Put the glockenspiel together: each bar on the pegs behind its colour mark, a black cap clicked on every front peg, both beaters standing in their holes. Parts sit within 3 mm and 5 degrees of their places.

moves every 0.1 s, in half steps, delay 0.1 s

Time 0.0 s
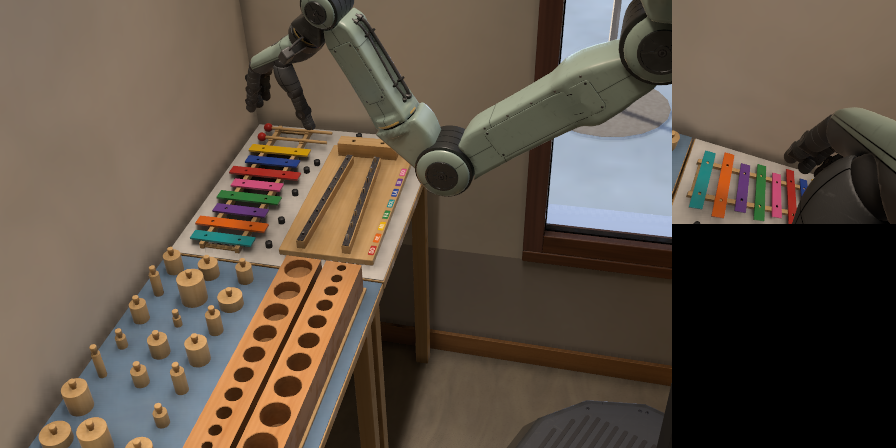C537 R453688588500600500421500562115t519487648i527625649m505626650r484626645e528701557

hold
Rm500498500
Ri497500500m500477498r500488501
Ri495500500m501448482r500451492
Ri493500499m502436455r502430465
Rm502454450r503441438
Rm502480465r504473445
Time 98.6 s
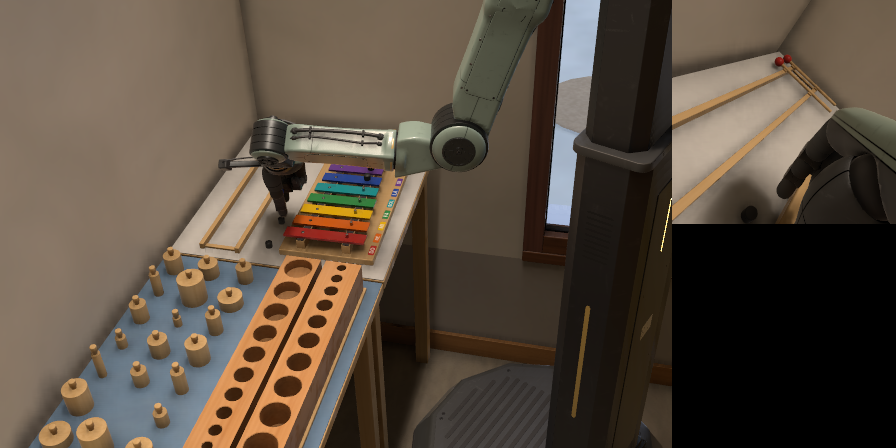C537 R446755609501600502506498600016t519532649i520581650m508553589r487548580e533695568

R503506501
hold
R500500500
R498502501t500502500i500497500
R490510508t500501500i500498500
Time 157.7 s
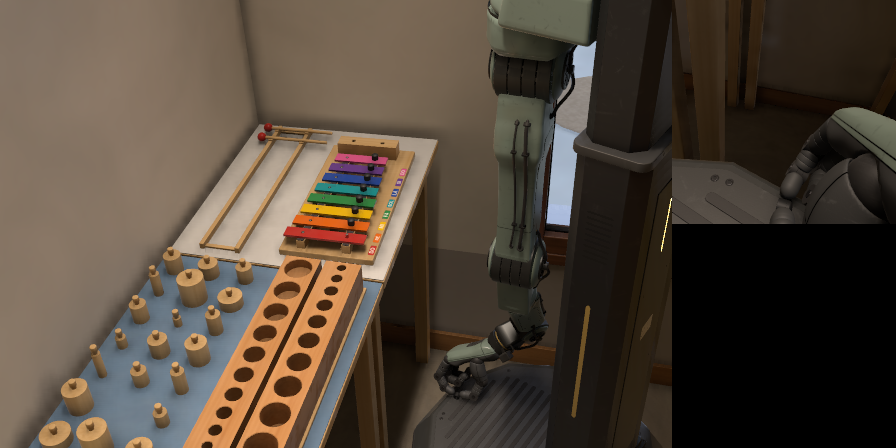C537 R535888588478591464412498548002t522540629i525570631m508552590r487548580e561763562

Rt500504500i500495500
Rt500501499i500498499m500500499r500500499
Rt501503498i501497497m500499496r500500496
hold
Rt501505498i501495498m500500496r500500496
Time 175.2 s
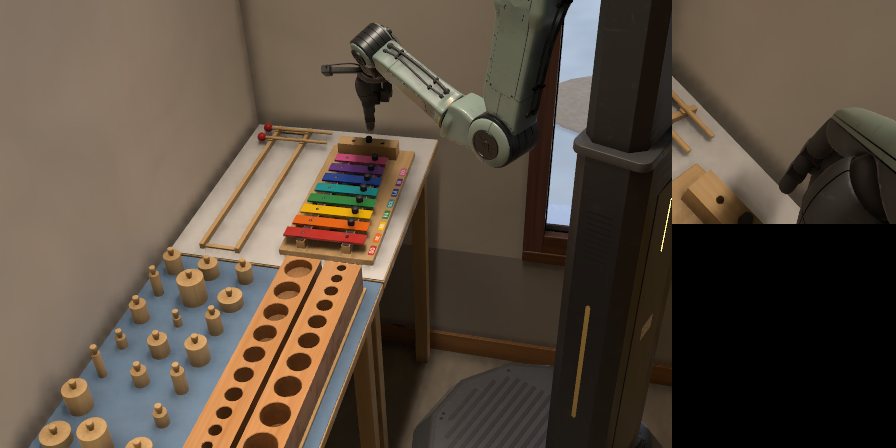C537 R494737667500600502505498600027t520523649i520586650m508552589r487548580e554699574

Rt500502499i500495499m500500499r500500499
Rt500499500i500499500m500500499
Rt500501500i500499500m500500501r500501500
Rt500502500i500499500m500500501r500500501
Rt500501500i499500500
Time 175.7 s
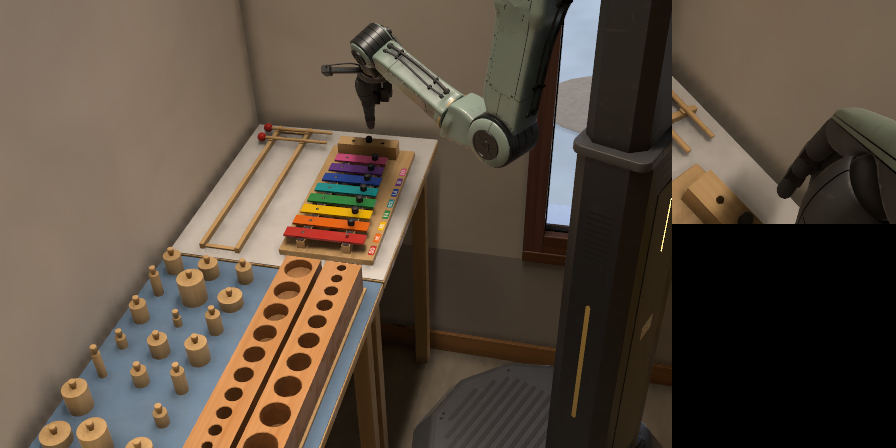C537 R494737667500600502505498600019t519529649i520581650m508552589r487549579e554699574

Rt500502500i499500500
Rt500503500i500497500m500500499r500500499
Rt500500501i500500501m500501500
Rt500501500i500501500r500501500
Ri500501500m500500501r500500501
R500506500t500501500
R503520501
R503532501
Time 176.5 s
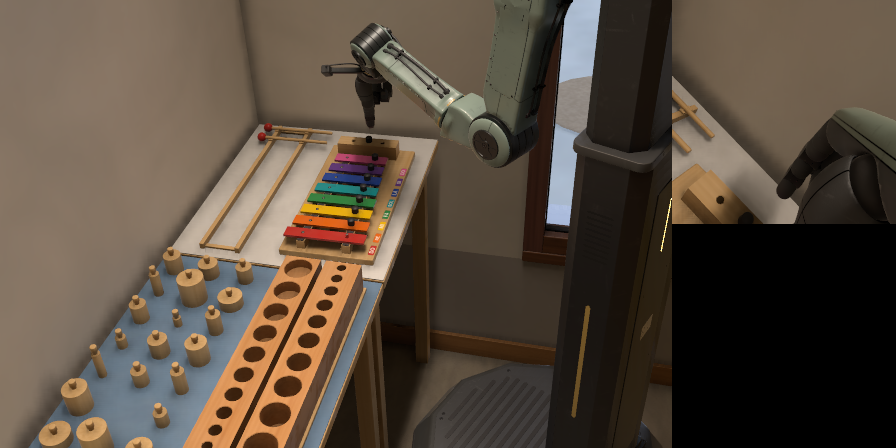C537 R494738667500600502505498600016t520532649i520581650m508552590r487549580e554699574

R503536501502502499500
R503532501
hold
hold
R500500500
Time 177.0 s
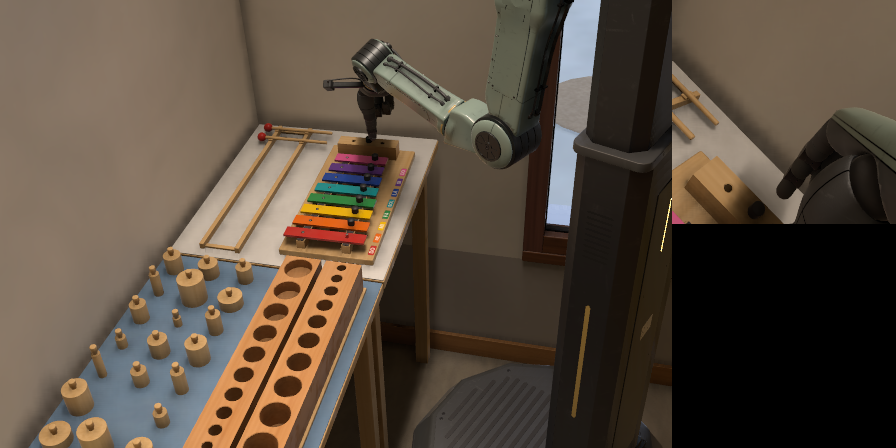C537 R494746667500600502506498600016t520532649i520580650m508552590r487548580e555699572

hold
R498502501t500504500i500497500
R490510508t500503499r500500499
R483518511t500507498i501493498m500500498r500500498
R489524508t500502500i500498500m499500500r500500499
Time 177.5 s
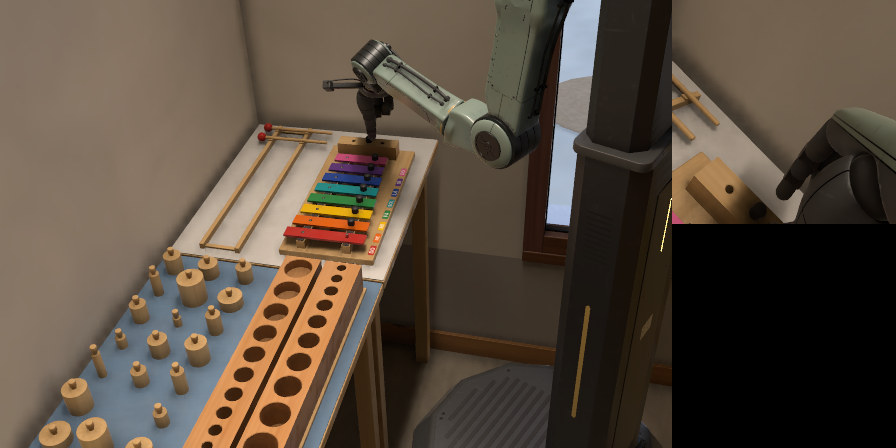C537 R494747667500600502506498600012t520534649i520579650m508552590r487548580e554699573

R496524502t500503499i500497499m500500499
R502514499t500506499i501494499m500500497r500500498
R502506499t500499500i500500501m500500501r500500501
Rt500501500i500499500m500500501r500500501
Rt499496501i499504501m500500502
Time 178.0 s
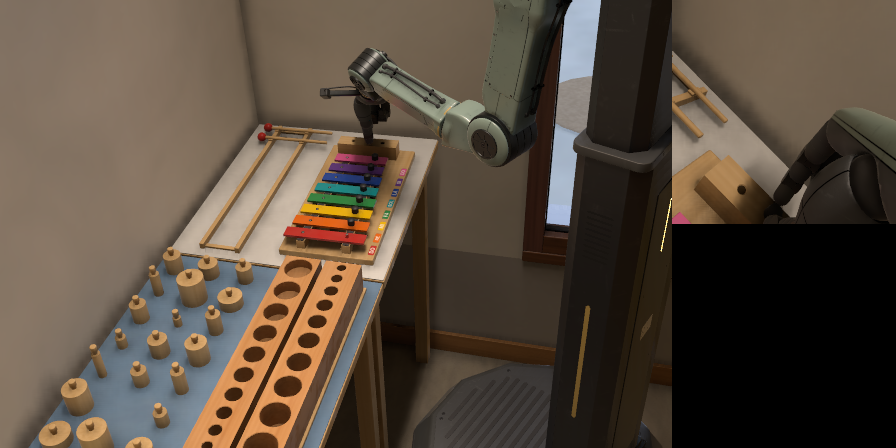C537 R492751668500600502506498600003t520541647i521572649m508552587r487548578e553699574

hold
hold
Rt500501500i500498500
Rt500504500i500495500
hold
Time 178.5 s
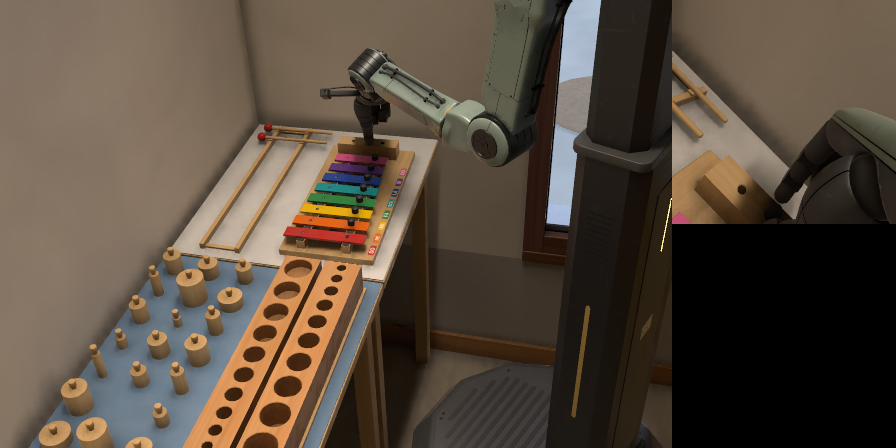C537 R492751669500600502506498600007t519538648i521575650m508552589r487548579e553699574

Rt500504500i501495500
Rt500503500
Rt500501500
Ri500498499m500500498r500500498
R500500500m500500497r500500497
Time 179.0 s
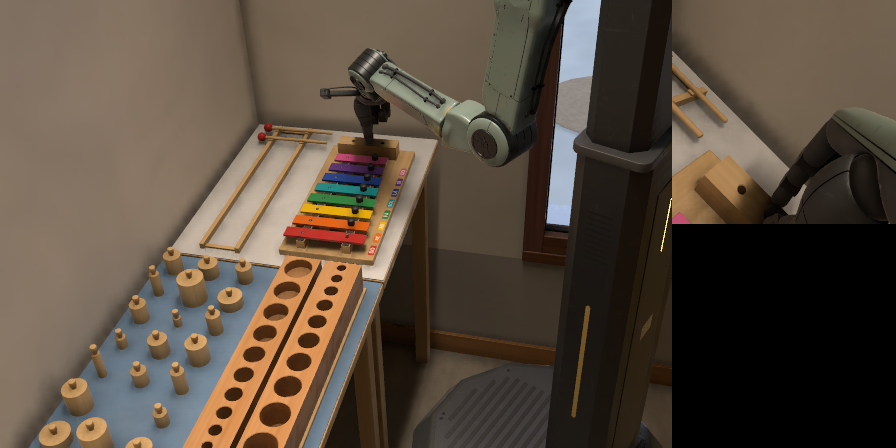C537 R492751669500600502506498600002t519540649i522570651m508552589r487548579e553699574

R500496500t500503499i500497499
R500492500m500500498
R500488500
R500480496
R497478481
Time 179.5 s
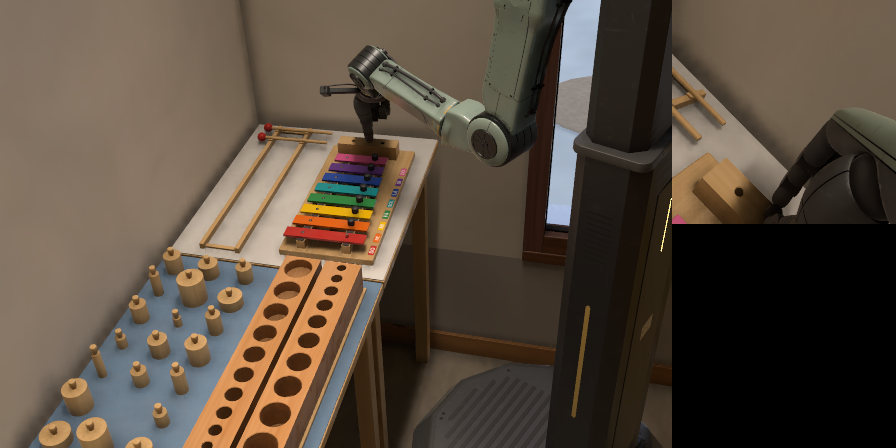C537 R492749668500600502506498600002t519541648i521570650m508552586r487548577e553699574

R492486448
R490496419
R486498405
R486500403
R486502403
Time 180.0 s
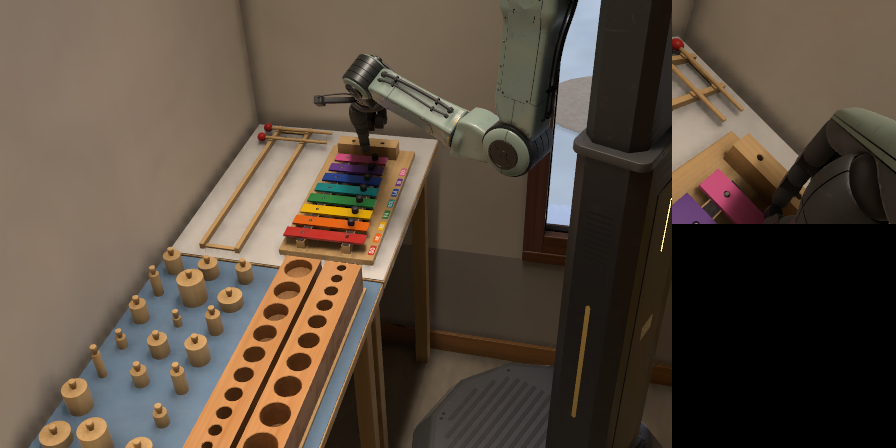C537 R490746650500600503506497600002t519541648i521570650m508552586r487548576e559699567

R485502401
R485500401
R486500400
R486502400
R485502401
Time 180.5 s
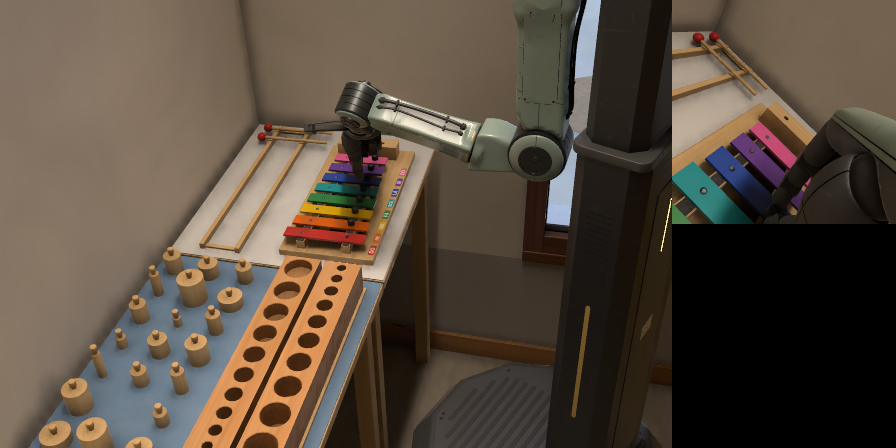C537 R486746623500600503506497600002t519541648i521570650m508552586r487548576e568699562

R485502401
R486502403
R485500401
R485500401
R485502406
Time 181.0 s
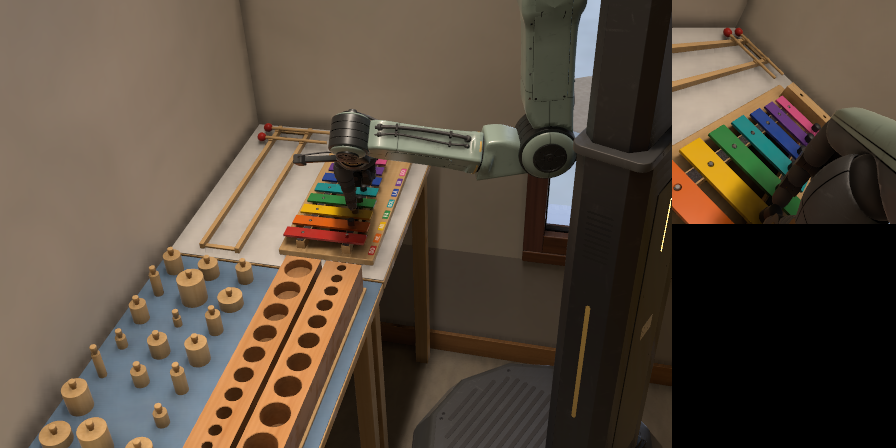C537 R482746596500600504506496600002t519541648i521570650m508552586r487548576e571699564

R487506418
R492514448
R495520475t501503500r500501499
R498514492
R499504498
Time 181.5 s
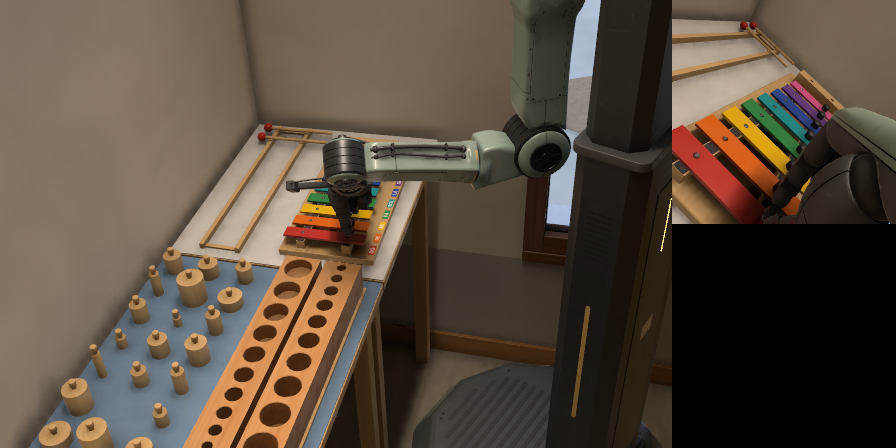C537 R480749581500600503506497600002t519541649i521570650m508552586r487549576e567699565

hold
hold
R498502501
R498506501
R500510500
R500510500
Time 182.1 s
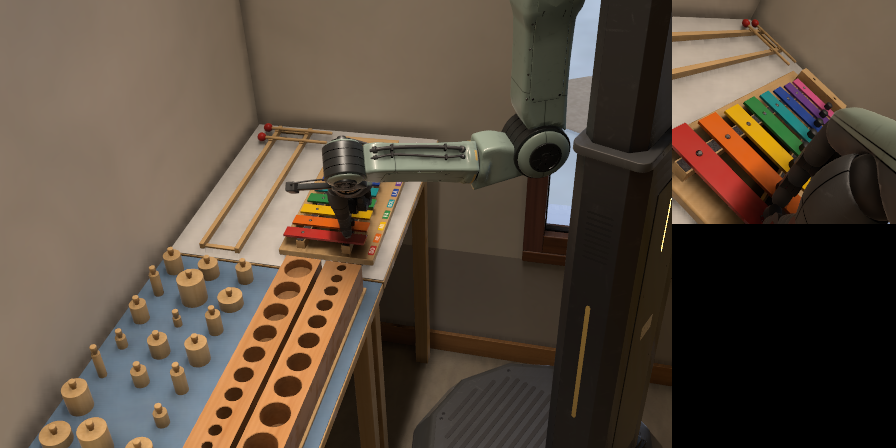C537 R480750581500600502506498600001t520541649i521570650m508552586r487549576e567699565

R500506500
R500502500
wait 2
R500502500t500501500i500499500
R500504500t501500500i500499500
R500504500t500499500i500501500
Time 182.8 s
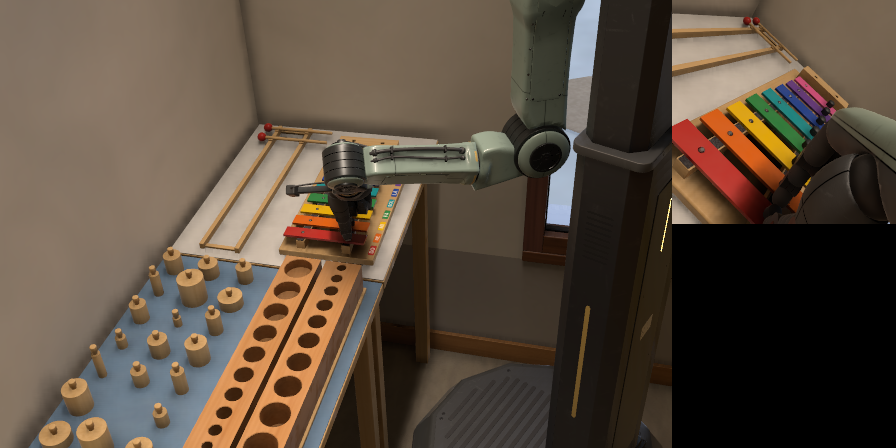C537 R480752581500600502506498600002t519541649i521570650m508552586r487549576e567699565

hold
R500502500t500499500i500502500
Rt500498500
R500498500t500495500i499505500
R500494500t500497500m500500502r500499502
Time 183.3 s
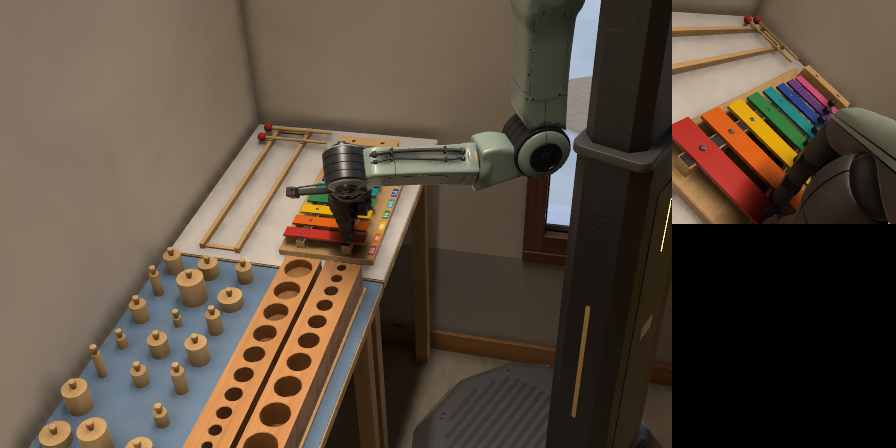C537 R480753581500600502506498600004t520539649i521572651m508552586r487549576e567699565

R502492499504500500500m500500503r500499503
R501488497513500499500r500499503
R502482495522498499500m500500502r500500502
R502478492529500498500
R501480493526500497500r500500501
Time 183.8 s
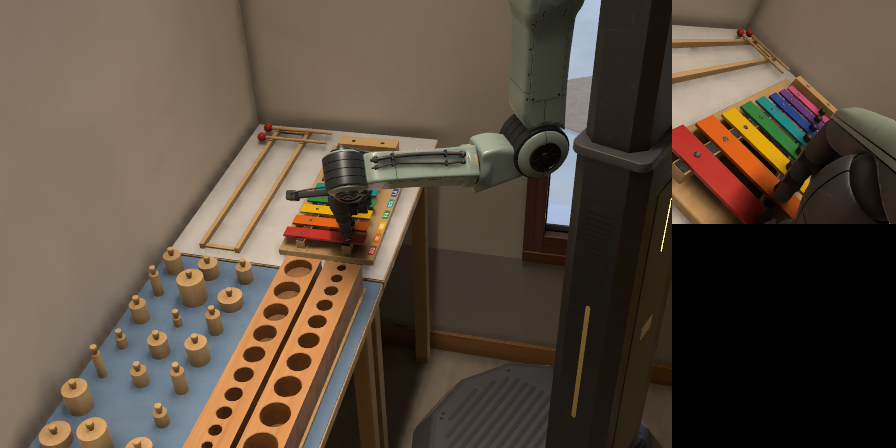C537 R480749581500599512505488599010t519536649i521576650m508552589r487548579e566699565

R500486496518500499500
hold
hold
hold
hold
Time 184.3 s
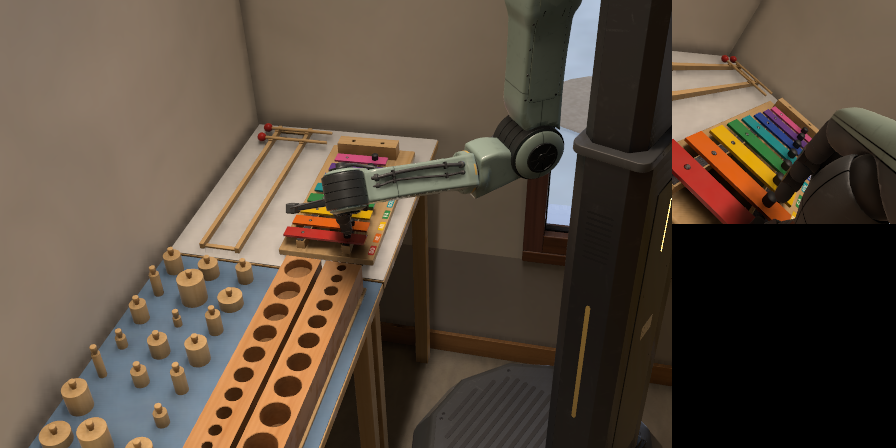C537 R481746580501597526506474597010t520536649i521576651m508552589r487548580e563699565

Rt500501499
Rt518508499i500508501m499500506r500500501
Rt547527490i500546497m498513538r500499518
Rt558548472i503576482m496565560r496531556
Rt541563454i510575470m497618532r492592556
Rt504565448i508548471m500615492r492617520
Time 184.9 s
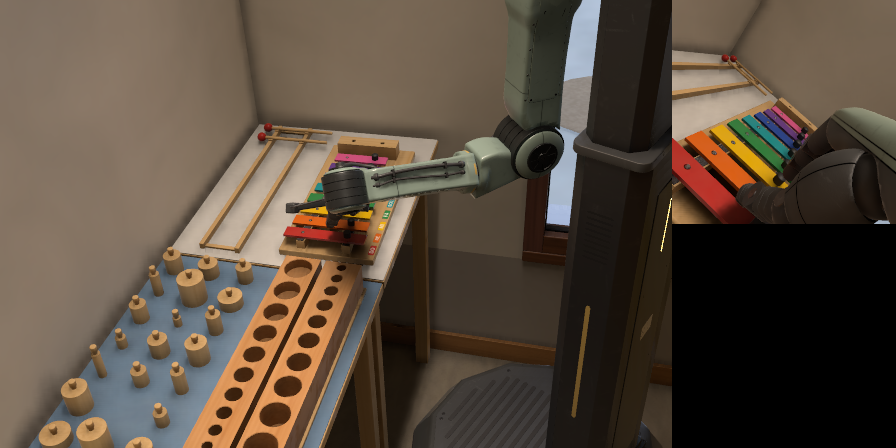C537 R481746580501597525506475597015t566560640i521621648m506568632r486549605e563699565

Rt486544464i510519484r495589484
Rt488518485i506508493m501513490r499536479
Rt497500501i500490510m500494505r500510491
Rt499482512i490455529m499450524r501478513
Rt489466517i489416533m500396504r504416516
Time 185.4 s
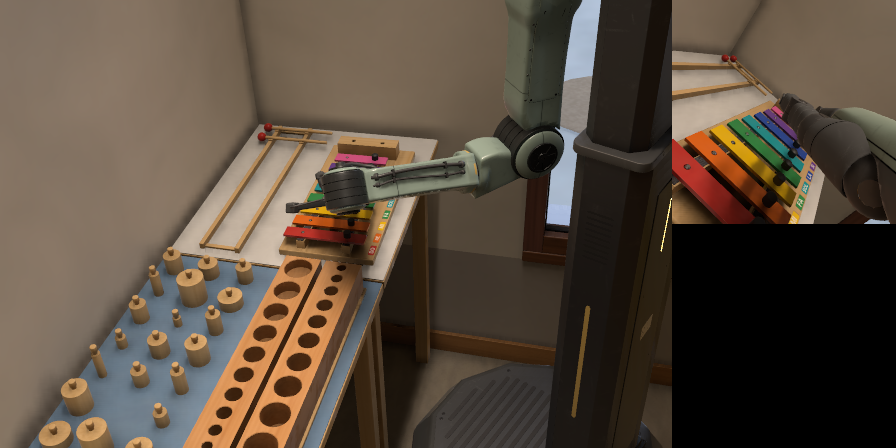C537 R481746580501597525506475597030t572623589i533668621m505676630r478667623e563699565

Rt474452511i494413517m502389461r508386476
Rt461447496i500438500m503429440r508413445
Rt471463495r505465445
Rt483481496i501488497r501495474
Rt493497496m500500496r500500491
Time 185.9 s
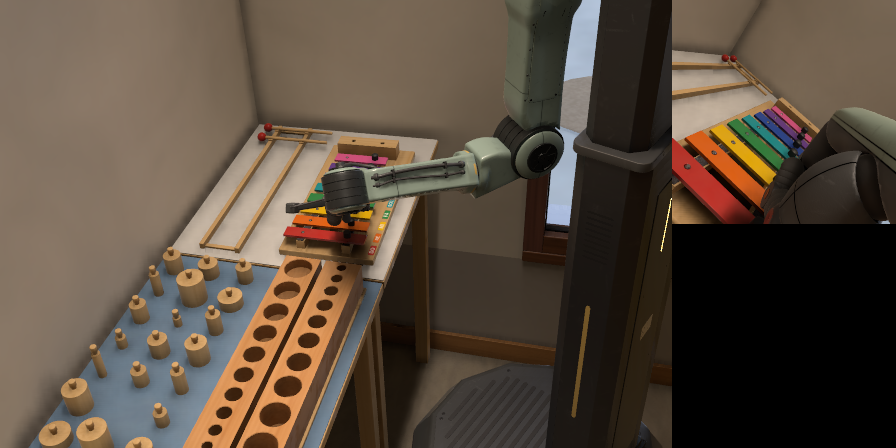C537 R481746580501597525506475597000t536559601i522564651m507553593r487548589e563699565

Rt498498497i500495499
R500508500t498498499i500497499
R501518502t498498499
R503522501t498499499i500499500
R502522499i500499500
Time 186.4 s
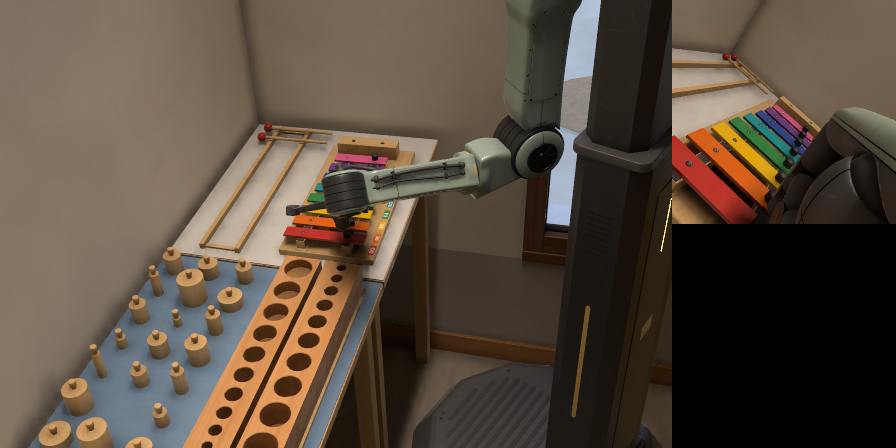C537 R481748580501597525505475597000t528553598i523559649m507553590r487548580e563699565

R504528498
R504534498
R506532499
R504530500
Ri500498499
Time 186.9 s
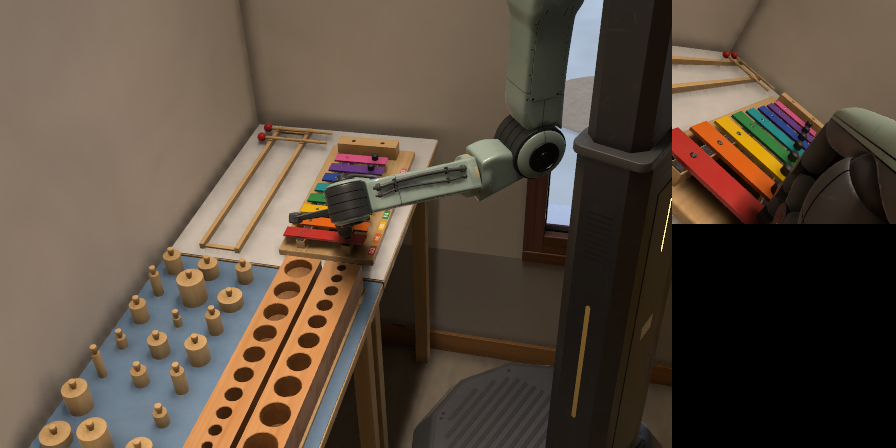C537 R481751580499596526506474596000t527553596i523559649m507553590r487548580e564699565

hold
R504528500i501497499
R501508502i501495499
R498486505
R501480527500500496500
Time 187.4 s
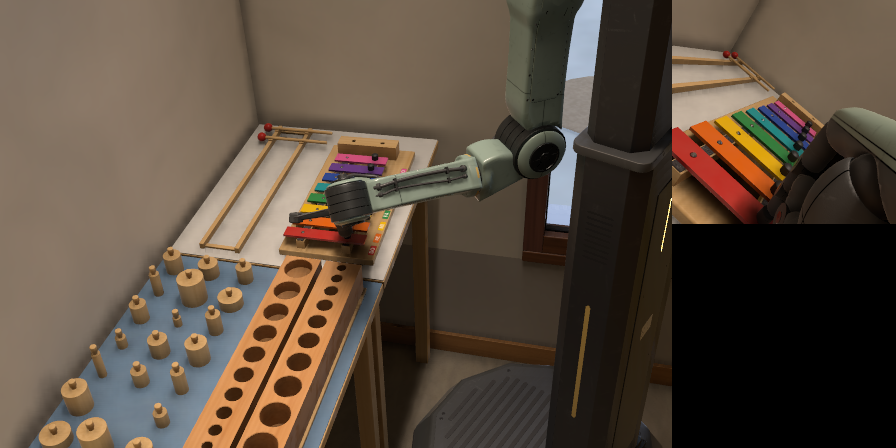C537 R481751580500597526506474596000t527553596i523559649m507553590r487548580e564700565

R508480548i499500500
R510492547500500500500i499502501
R508504535
R505514518
R503522505
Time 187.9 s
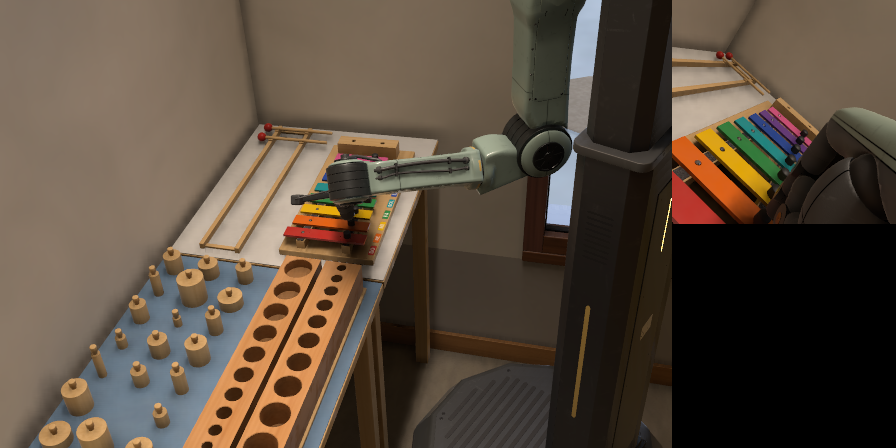C537 R482748590502597525505475597000t527552597i523557649m507553590r487548580e567699566

R502530499
R505532497
R506534499
Ri500501500
hold
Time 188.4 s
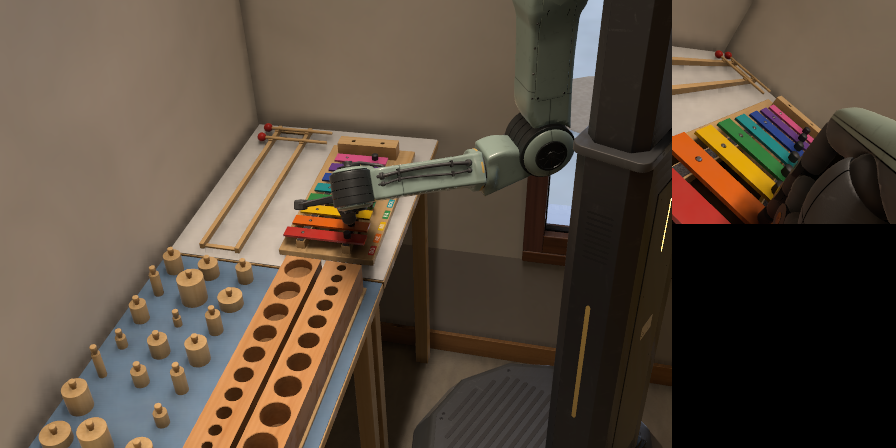C537 R483751590500596527506473596000t527552597i523557649m507553590r487548580e568699566

hold
R503508501i500503501
R501486506
R504480528i499503501
R507480546i499502501
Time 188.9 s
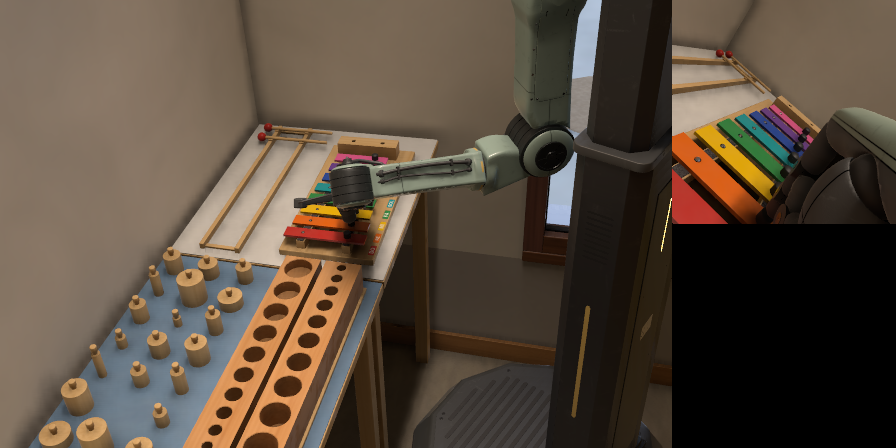C537 R483750591501597526505474596000t527552597i524557649m507553590r487548580e568699566

R512492546i499500500
R509504536i500499500
R503514519i500499500
R500522504
R502530499
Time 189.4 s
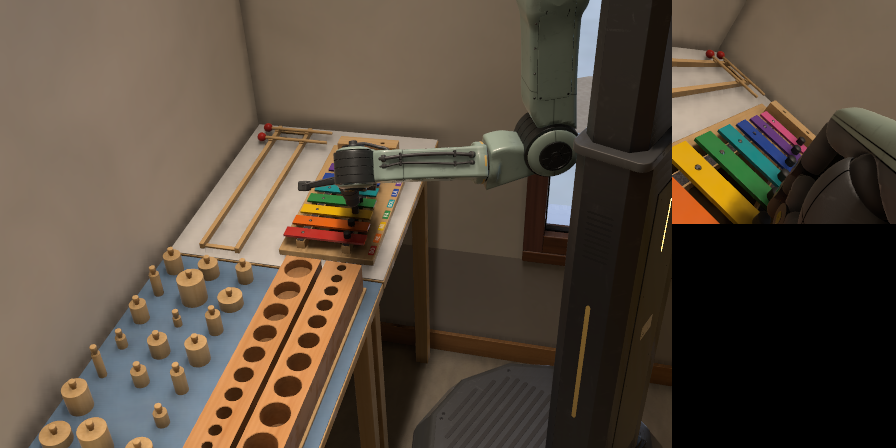C537 R485749600502597525505475597000t527553596i523558649m507553590r487548580e572699566

R506532499
R508534498i500499500
Ri500499500
hold
hold
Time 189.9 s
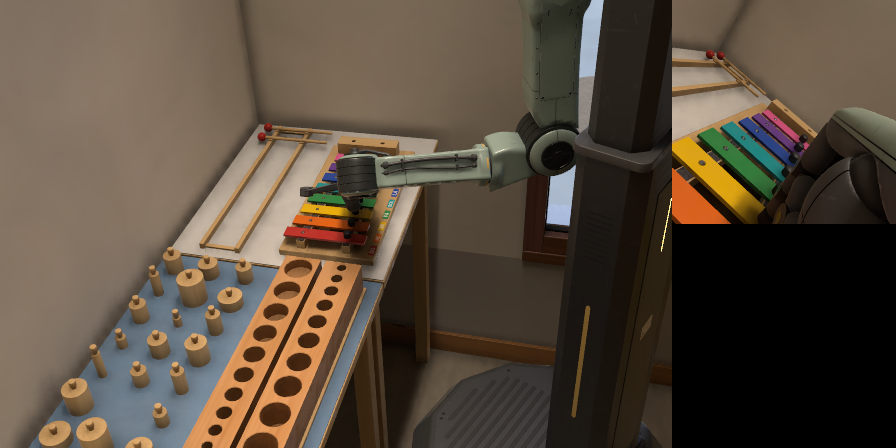C537 R485751600500596527506473596000t527553596i523558649m507553590r487548580e572699566

R503508501
R502488504
R506480527
R510480547
R512492546i500501500
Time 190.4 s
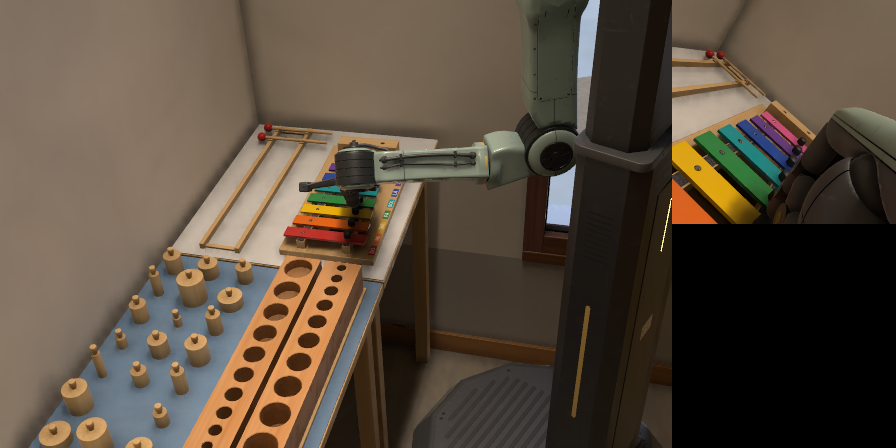C537 R485749603502597526505474597000t527553596i523557649m507553590r487548580e573699565

R508502535
R503514519
R501522506
R504530498
R505532497i499504501
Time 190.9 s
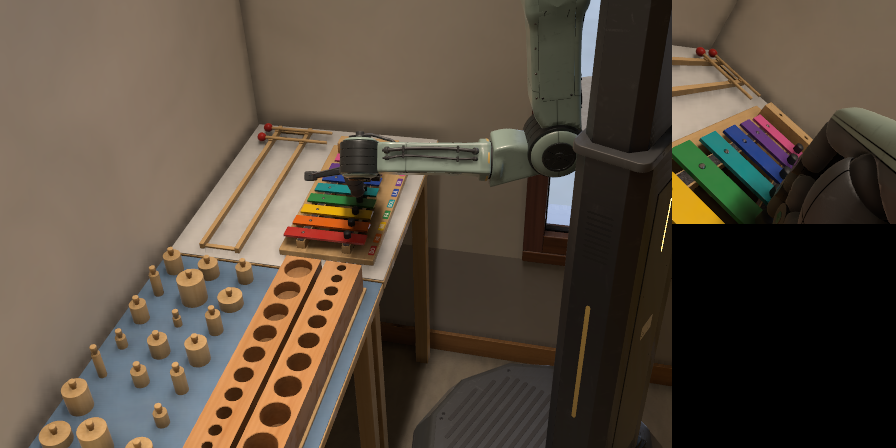C537 R487751611502597525505475597000t527553596i523558649m507553590r487548580e575699564

R505532497
R504530498i500498500
Ri500496499
Ri501496499
R504528500
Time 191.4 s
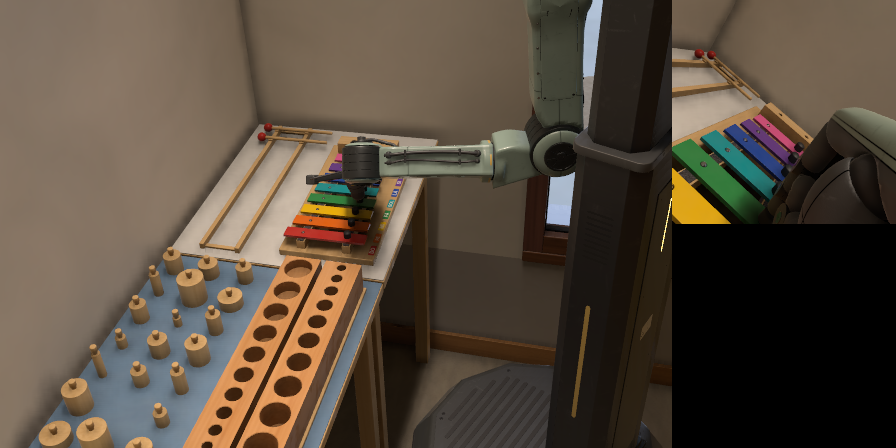C537 R487751610500596527506473596000t527553596i523559650m507553590r487548580e575699564

R503508501i500499500
R498490501
R498484501
R499486498
R502502499i500501500
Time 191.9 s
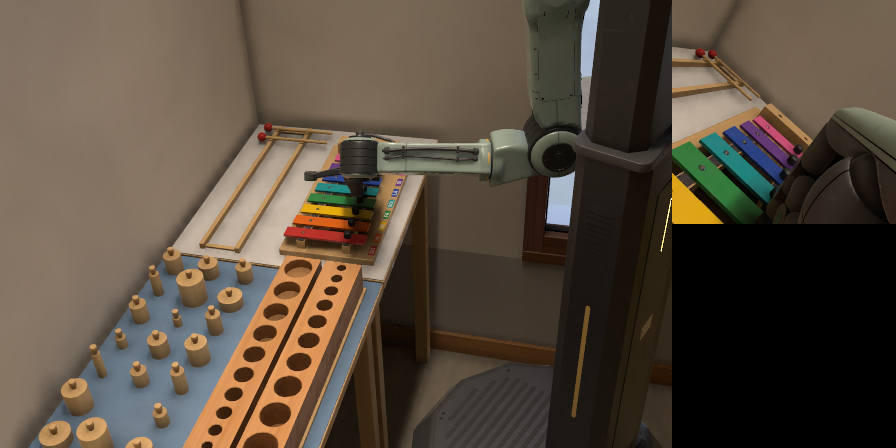C537 R487750611502597526505474596000t527552597i523557649m507553590r487548580e575699564

R502518499
R504534498
R505542497i500502501
R507542496
R506540499i499503501
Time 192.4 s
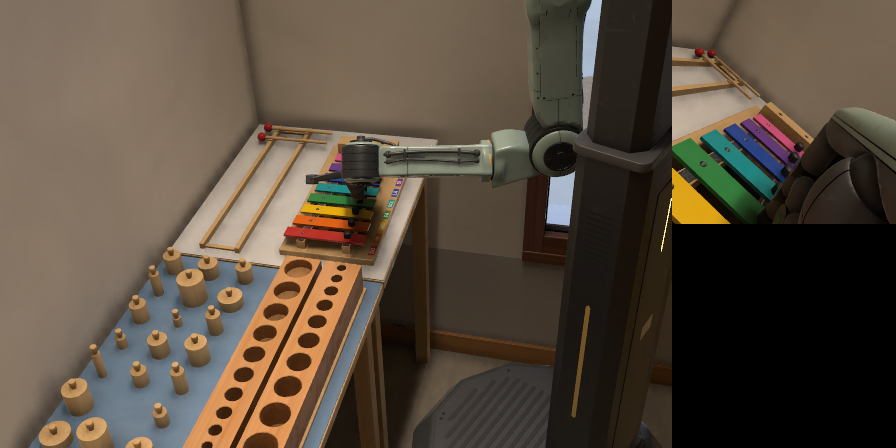C537 R487751610500596527506473596000t527552597i523556648m507553590r487548580e575698564

Ri499501500
hold
R505536502i500501500
R503512501i499502501
R499488507i499503501
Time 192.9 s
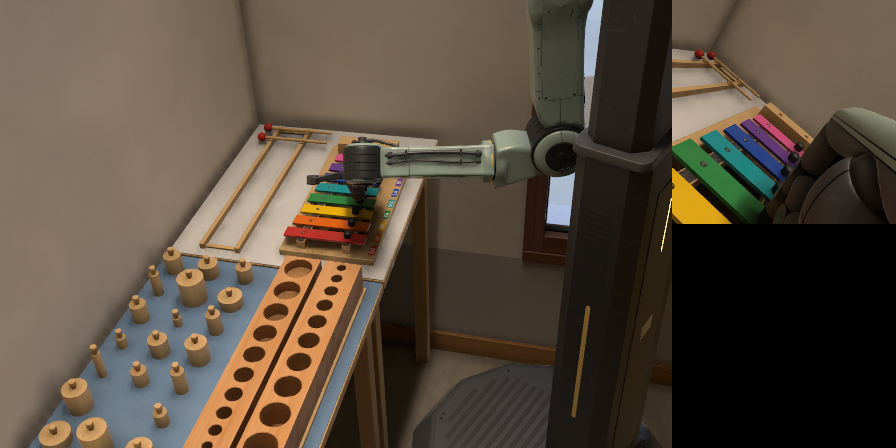C537 R487751610500596527506473596000t527552597i523557649m507553590r487548580e575699564

R502480529
R507478546i500501500
R512490546i500499500
R510504535i500499500
R504514520i500499500
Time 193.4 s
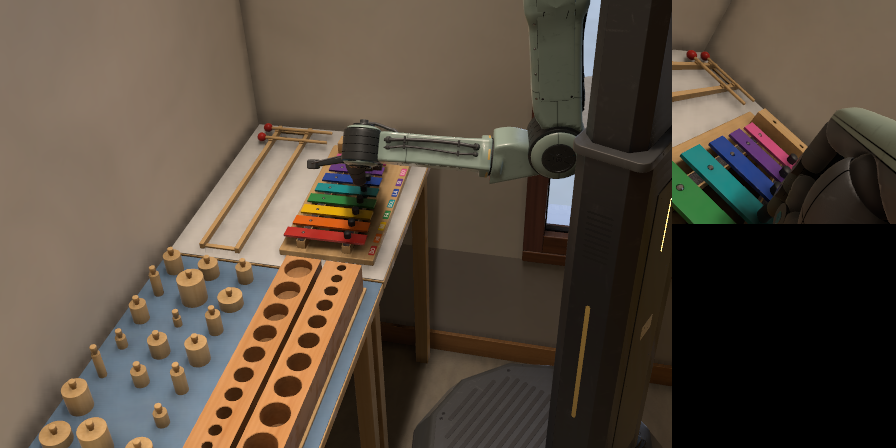C537 R489748618502597525505475597000t527553596i523559649m507553590r487548580e575699563

R501522506
R504532498
R507540496
R508540498
hold
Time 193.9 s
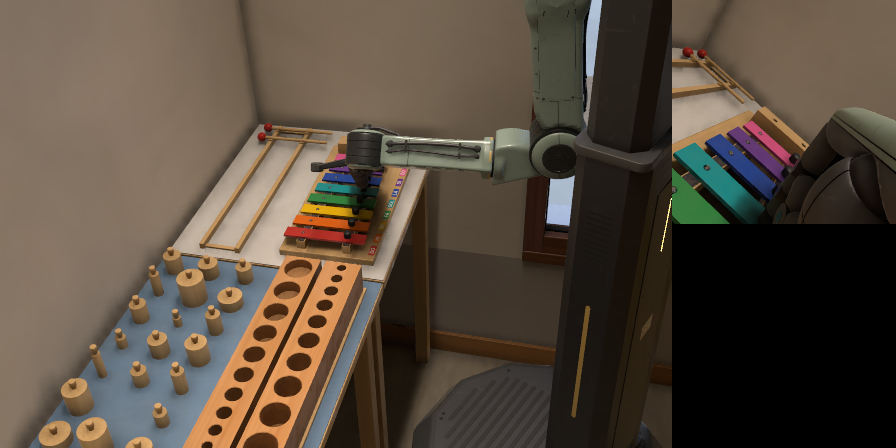C537 R489751620500596527506473596000t527553596i523558649m507553590r487548580e576698562

hold
R504512498i500499500
R502488504
R504480528
R507478546
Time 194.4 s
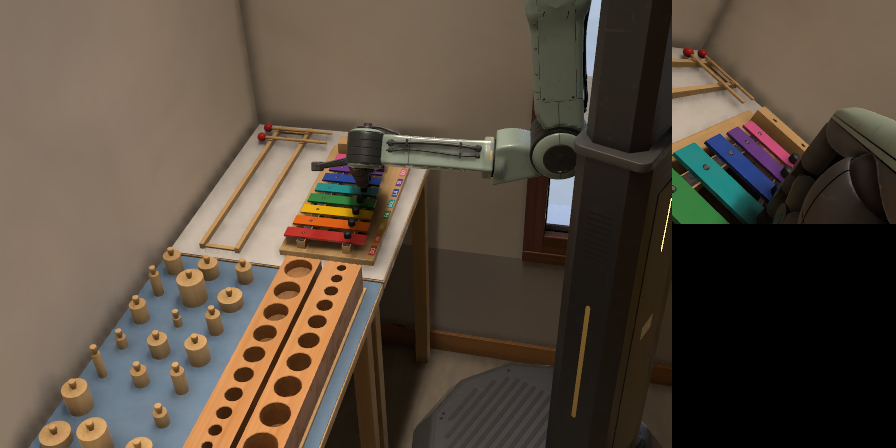C537 R489750621501597526505474596000t527553596i523557649m507553590r487548580e576699562

R509490545
R508504535
R503514519
R501522506
R504534500
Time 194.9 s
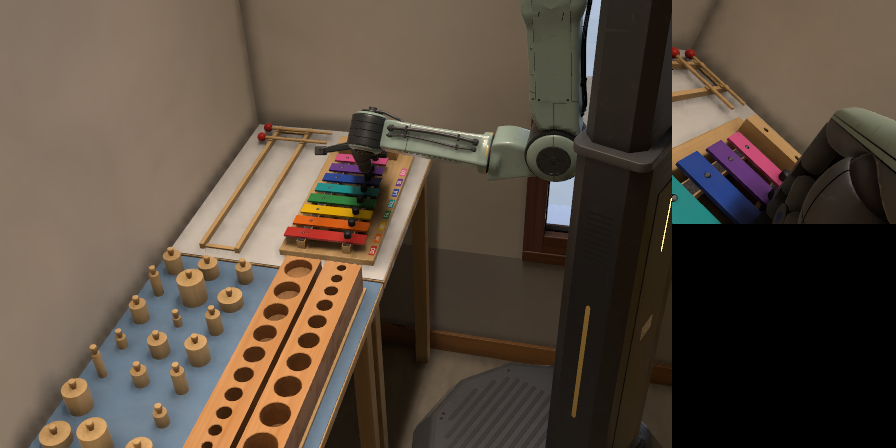C537 R491749630502597525505475597000t527553597i523557649m507553590r487548580e575699561

R507540496
R509540495i500502501
hold
hold
R504512500
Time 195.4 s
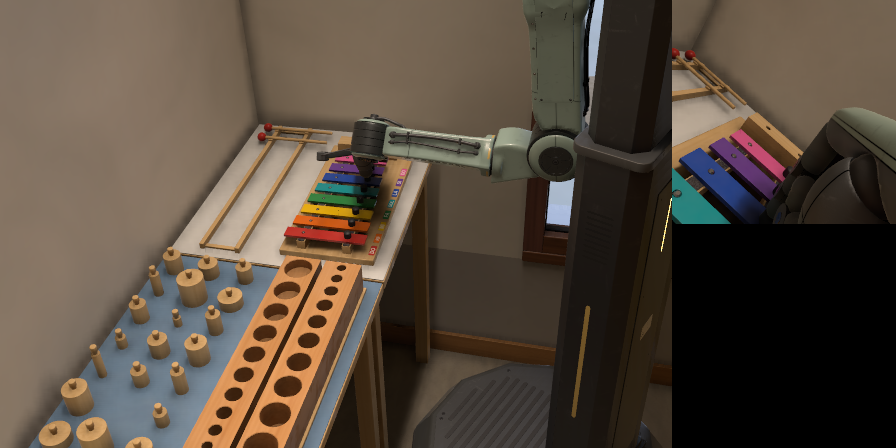C537 R491751630500596527506473596000t527553597i523557649m507553590r487548580e575698561

R502488504
R506480527
R508478548i499501500
R510492547i499500500
R508504535
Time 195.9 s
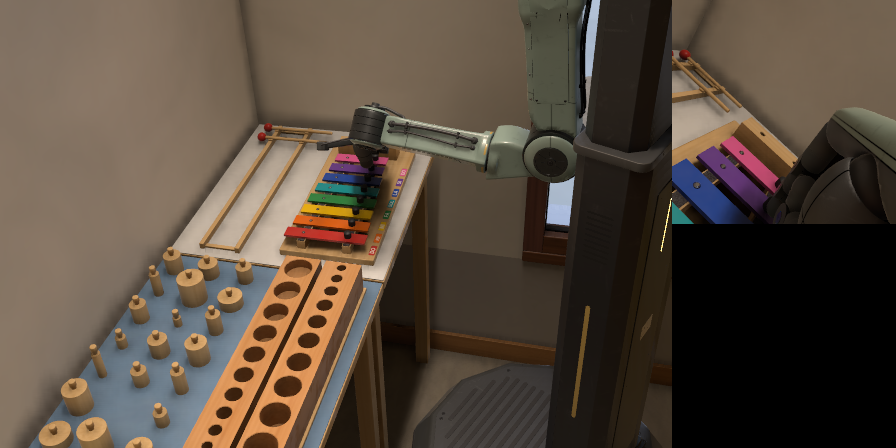C537 R492748636502597525505475597000t527553596i523558649m507553590r487548580e574699560

R505514518i500499500
R502522504
R504532498
R505540497
R507540496
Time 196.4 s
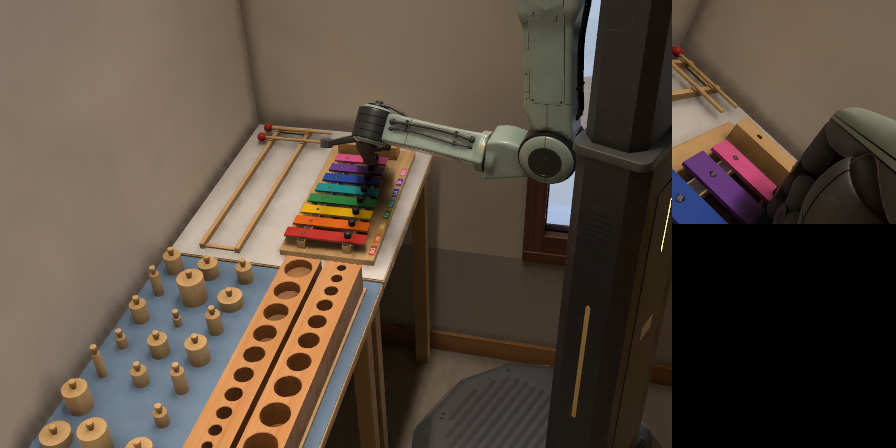C537 R493751641501596526505474596000t527553596i523558649m507553590r487548580e573699560

R507538496
hold
hold
R504512498
R501490497
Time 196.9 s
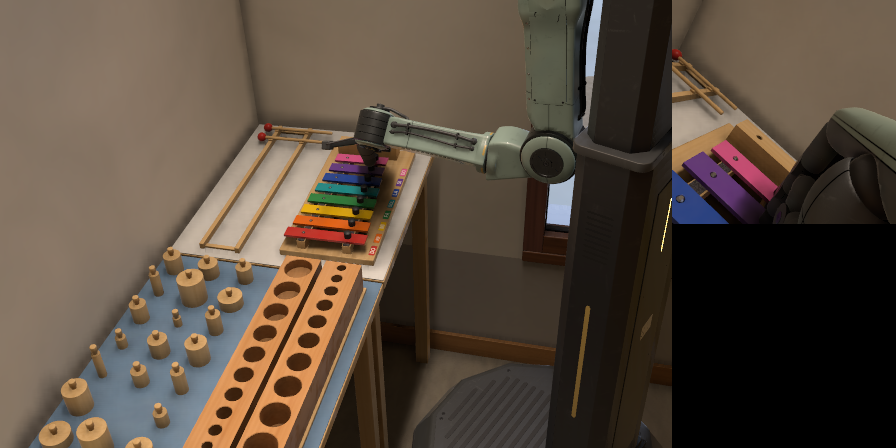C537 R493751641500596528506472596000t527553596i523558649m507553590r487548580e573699559

R498484501i500497499
R500486500
R502500499i500499500
R502518499i500501500
R504534498
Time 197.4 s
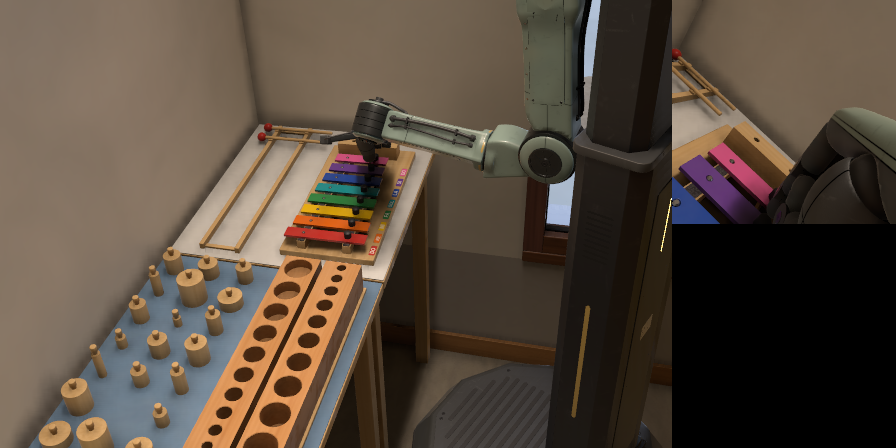C537 R494749640502597526505474596000t527553596i523557649m507553590r487548580e573699559

R505542497
R507542496
hold
Ri499503501
hold
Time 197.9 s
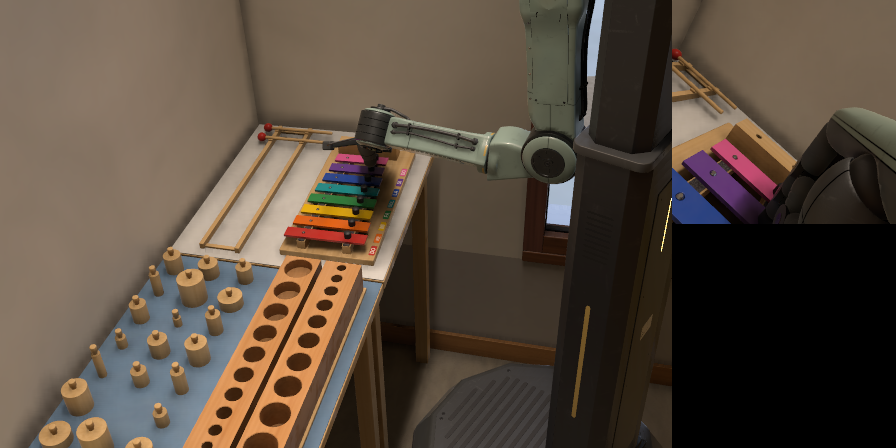C537 R494751640500596528506473596000t527552597i523556648m507553590r487548580e573699559

R505536497i499504501
R504512498
R500488504
R504480528i499504501
R510478547i499504501
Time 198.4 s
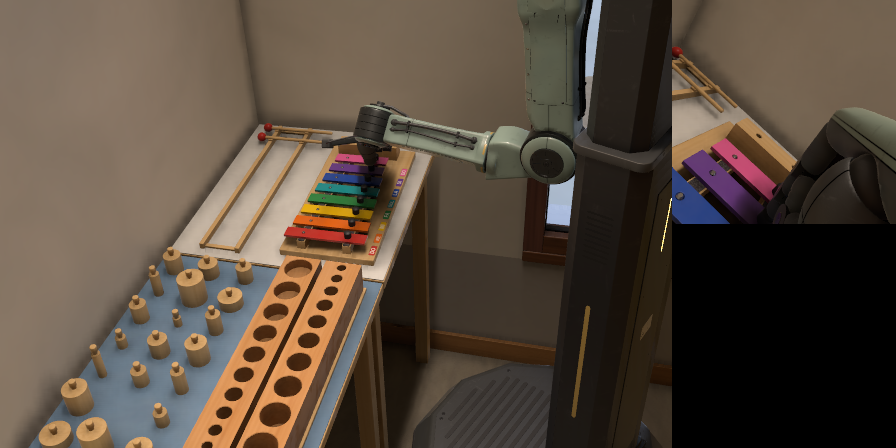C537 R494750640501597526505474596000t527552597i523557649m507553590r487548580e573699559

R513490545i500502501
R510502535i500501500
R503516519i500499500
R501522506i500499500
R504534498
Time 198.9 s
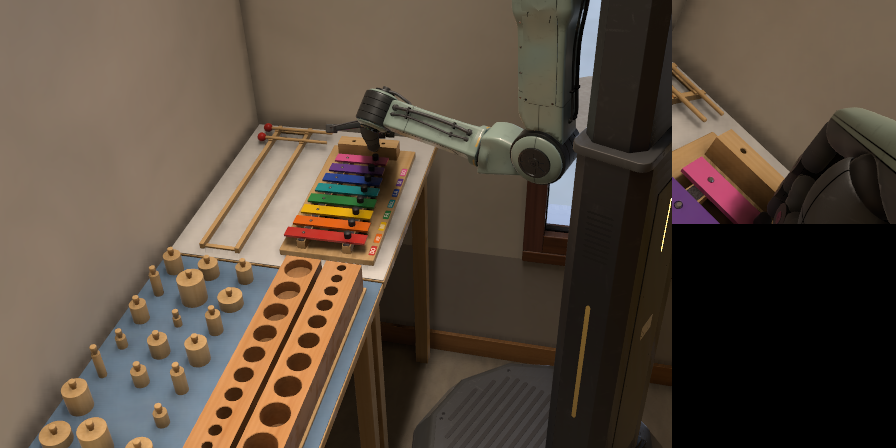C537 R496749650502597525505475597000t527553596i523558649m507553590r487548580e570699560

R507540496
R508540493
R509538495
Ri500501500
hold
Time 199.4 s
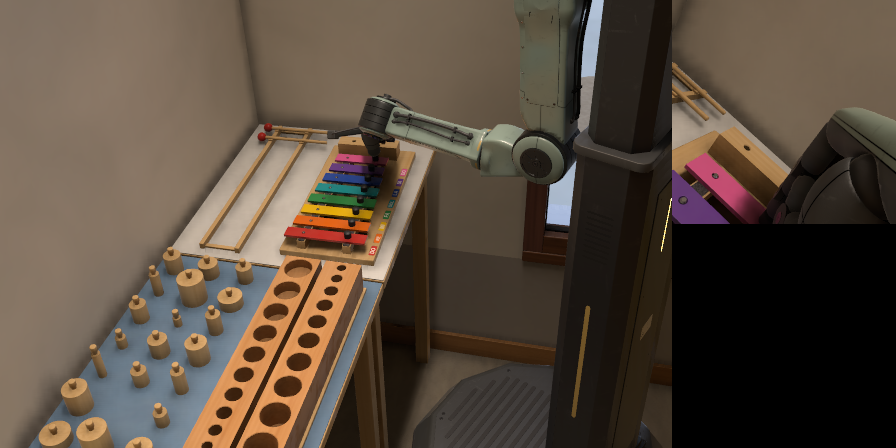C537 R496751651500596528506472596000t527553597i523557649m507553590r487548580e570699559

R507536496
R507524496i499503501
R505506497
R499476498i499503501
R494446501
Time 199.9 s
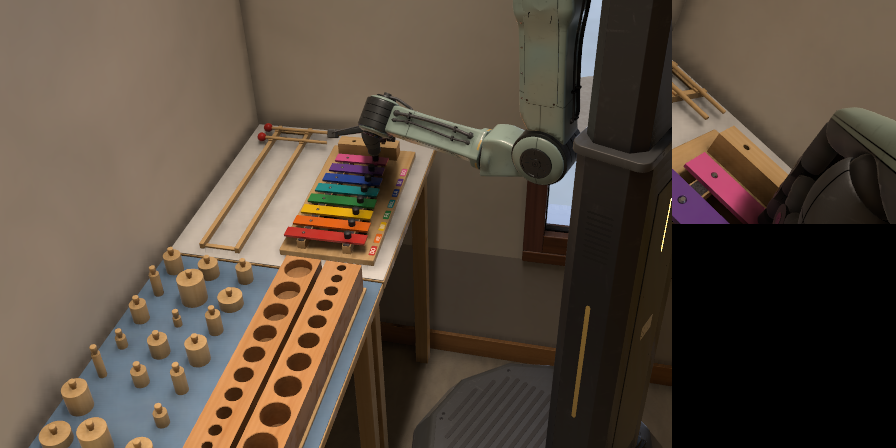C537 R496751650501596526506474596000t527552597i523557649m507553590r487548580e570699559

R488440502i500501500
R489458501i500499500
R492480502i500499500
Ri500499500
hold
